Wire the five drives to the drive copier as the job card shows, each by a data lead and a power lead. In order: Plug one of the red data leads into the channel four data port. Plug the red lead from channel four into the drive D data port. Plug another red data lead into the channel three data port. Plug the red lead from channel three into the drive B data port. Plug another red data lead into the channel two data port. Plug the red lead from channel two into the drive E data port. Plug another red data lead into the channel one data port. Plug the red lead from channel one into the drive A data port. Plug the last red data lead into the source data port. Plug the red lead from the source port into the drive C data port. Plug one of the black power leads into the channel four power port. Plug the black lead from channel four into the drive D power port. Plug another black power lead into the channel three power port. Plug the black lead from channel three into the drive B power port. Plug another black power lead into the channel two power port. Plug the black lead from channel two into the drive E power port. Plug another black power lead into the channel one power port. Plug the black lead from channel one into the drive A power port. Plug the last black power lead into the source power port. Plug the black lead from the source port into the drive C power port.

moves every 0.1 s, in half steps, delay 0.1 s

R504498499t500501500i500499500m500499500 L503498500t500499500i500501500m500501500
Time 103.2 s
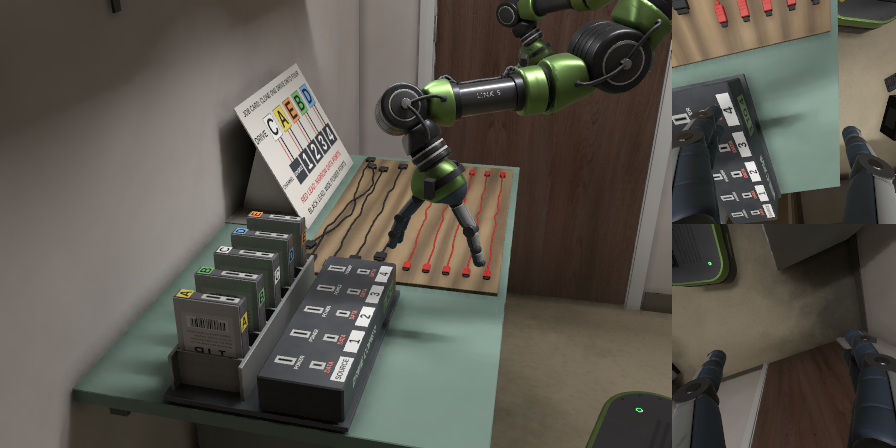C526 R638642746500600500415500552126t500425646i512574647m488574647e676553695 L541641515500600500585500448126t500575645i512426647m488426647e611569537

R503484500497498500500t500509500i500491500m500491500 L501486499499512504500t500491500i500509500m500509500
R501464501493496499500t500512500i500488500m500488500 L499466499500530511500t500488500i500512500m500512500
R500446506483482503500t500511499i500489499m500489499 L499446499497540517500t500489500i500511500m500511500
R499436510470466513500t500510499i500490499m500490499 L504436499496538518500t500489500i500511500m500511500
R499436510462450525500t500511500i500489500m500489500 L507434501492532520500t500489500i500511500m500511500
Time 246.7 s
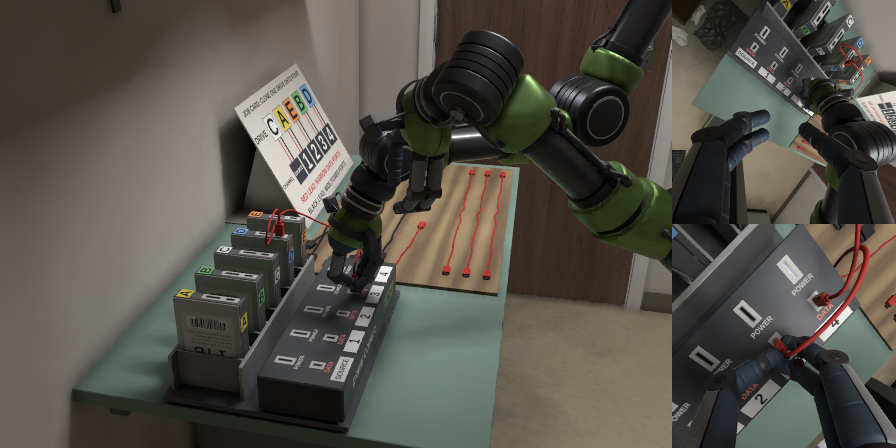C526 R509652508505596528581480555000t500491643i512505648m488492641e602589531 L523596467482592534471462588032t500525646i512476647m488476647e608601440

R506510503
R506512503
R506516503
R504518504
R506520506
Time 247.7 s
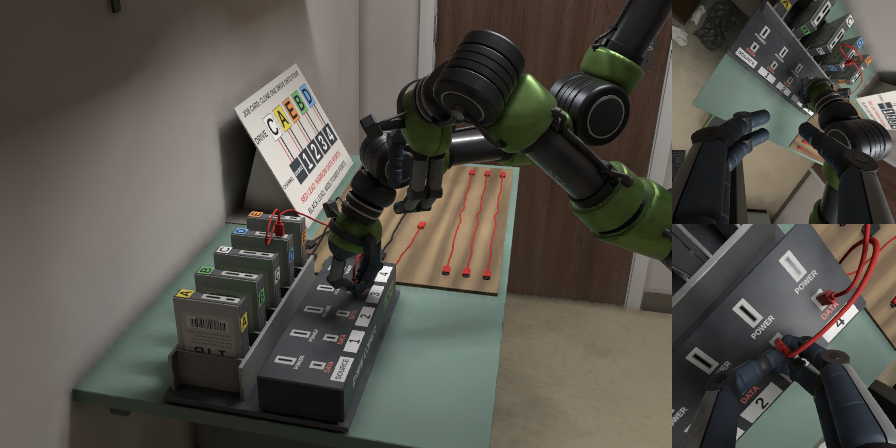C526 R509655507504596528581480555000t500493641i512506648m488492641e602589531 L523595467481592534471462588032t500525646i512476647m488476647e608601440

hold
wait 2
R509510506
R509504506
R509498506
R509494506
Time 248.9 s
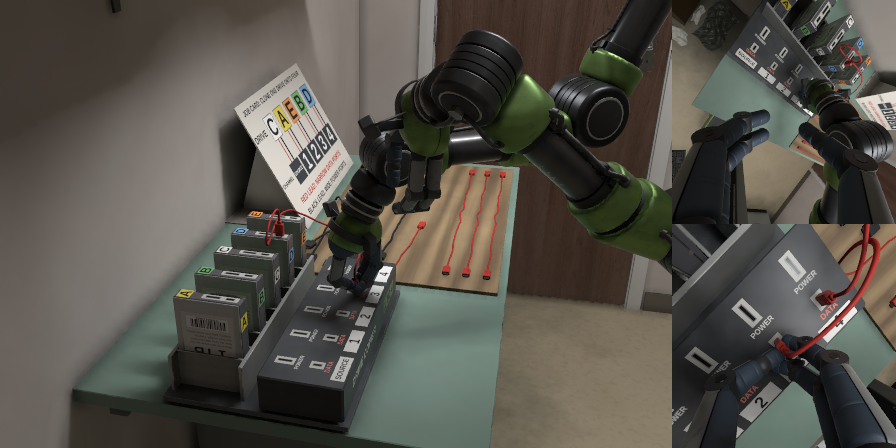C526 R509654508505596528581480555000t500493642i512506648m488491640e603589532 L522596467482592534471462588032t500525646i512476647m488476647e608601440

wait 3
L506498503
hold
hold
R506496506t500517491i500481491m500492495
R506498506t500501500i500499500m500499500
Rt500499500i500501500m500501500
Rt500498499i500502499m500502499
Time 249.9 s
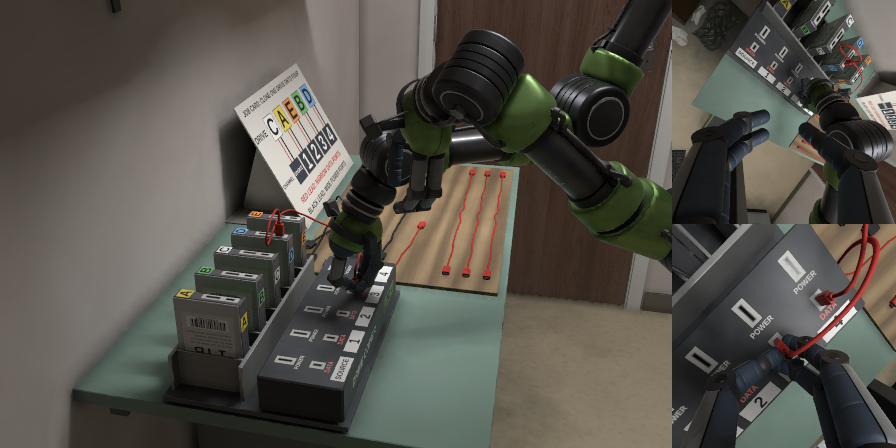C526 R509654508505596528581480555000t500492642i512507649m488492641e603589532 L523595467482592534471462588032t500525646i512476647m488476647e608601440

Rt500497499i500504499m500503499
R501498501t500492501i500511498m500514502
R501488501t500481503i500520498m500528505
R501476501t500474504i500523499m500534506
R503466500t500482502m500526504
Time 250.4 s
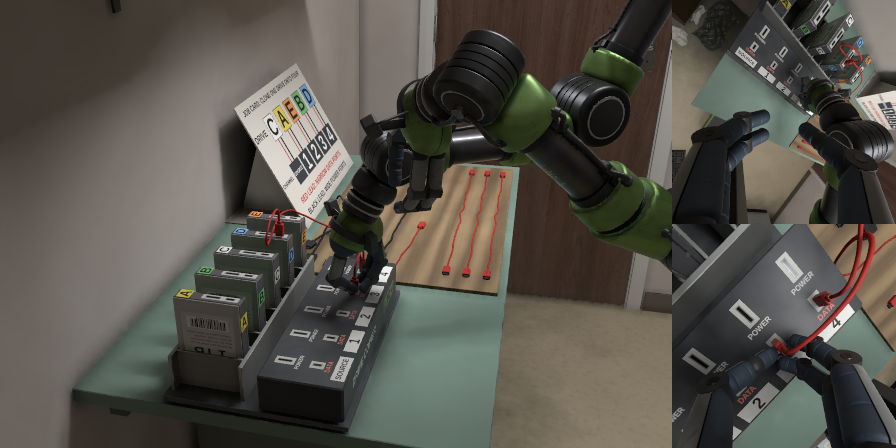C526 R510654508505596528581480555013t500481643i512517647m488505643e603589532 L523595467482592534471462588032t500525646i512476647m488476647e608601440

R504456501t500492501i500508500m500516502
R504432501t500501500
R501402501t500502500
R500378500m500502500
R501364501
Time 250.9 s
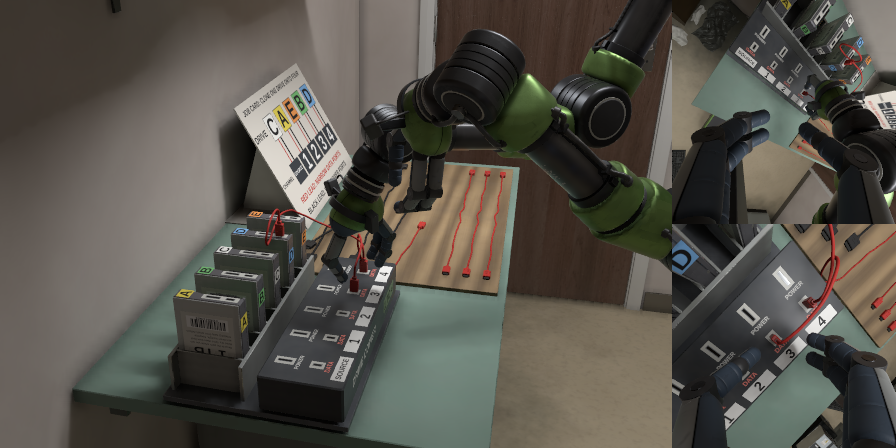C526 R510643508505596528581480555049t500466645i512533647m488532647e603589532 L523595467482592534471462588032t500525646i512476647m488476647e608601440

R506358508
R509358520499502499500
R518370545496504496500
R525392572491506492500
R534432603490508487500
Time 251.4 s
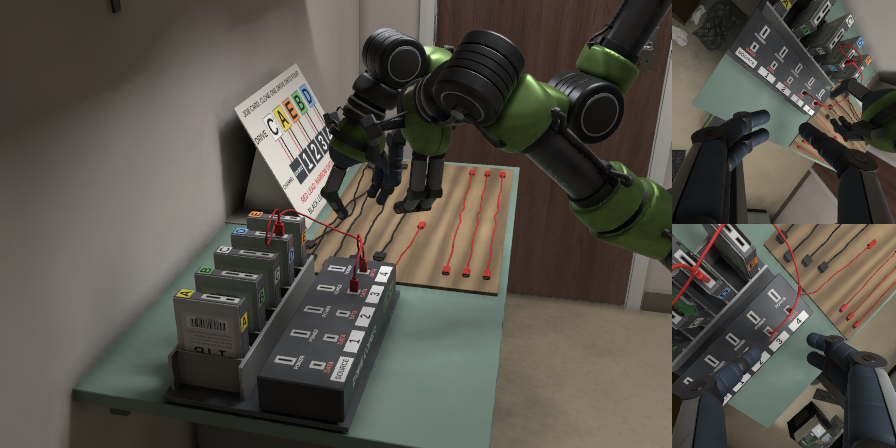C526 R511616510505596527581481555050t500466645i512533647m488533647e599587531 L523595467482592534471462588032t500525646i512476647m488476647e608601440

R538472621490510485500
R541508632488512483500
R543530634488514483500
R543544631488514486500
R546554628490514487500
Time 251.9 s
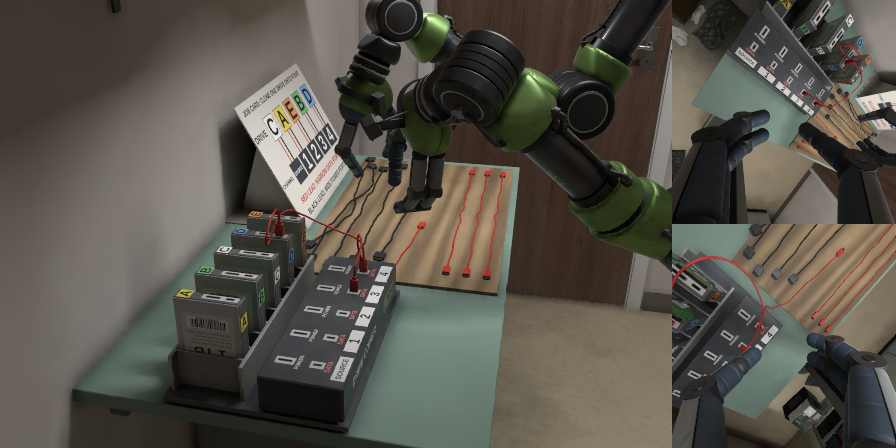C526 R518609533515597518583477551050t500466645i512533647m488533647e601589542 L523595467482592534471462588032t500525646i512476647m488476647e608601440

R546558625490514490500
R546562622490514493500
R546564622490514496500
R546564622493516499500
R548564622494516503500
